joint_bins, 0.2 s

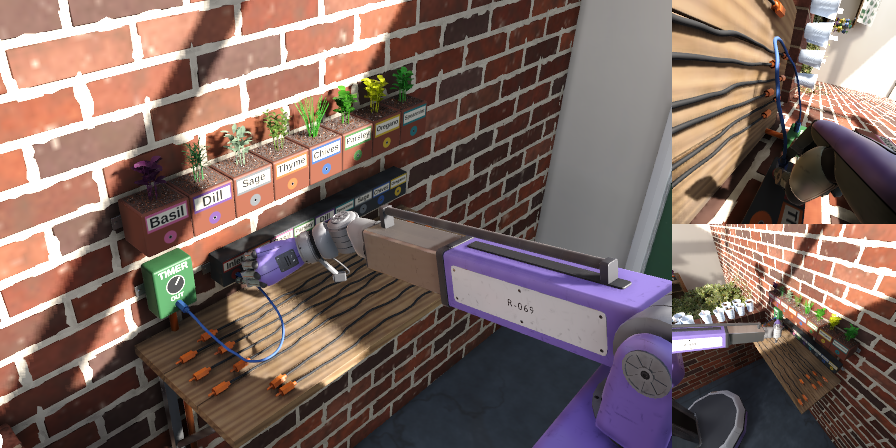R joints 10 74 177 73 -54 -166, 827 25 87, 87 11 -47, -13 99 -1, 0, tips 16 45 119, 16 67 123, 7 33 70, -8 29 64, -18 31 57. Torso joints 712. Base. Camera -40 696 878, 58 -62 -53, -73 -68 0

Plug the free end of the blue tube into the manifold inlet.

128 128 132 127 127 128 0 129 128 128 128 128 128 128 128 128 128 128 128 128 128 128 128 128 128 128
